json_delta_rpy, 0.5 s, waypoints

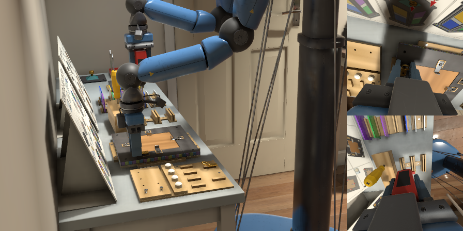R 478 -158 200, 0 0 -100, -99 -16 0, 46. L 520 221 42, -1 0 -100, 13 -99 0, 25. Base. Camera 525 1508 585, -9 -94 -33, -99 11 -5

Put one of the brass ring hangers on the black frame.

{"right": {"position": {"x": -0.4, "y": 0.3, "z": 1.1}, "grip": 0.39}, "left": {"position": {"x": 0.0, "y": -0.8, "z": -7.8}, "grip": 0.00}, "base": {"forward": 0.1, "left": 0.2, "turn_left": 0.0}}
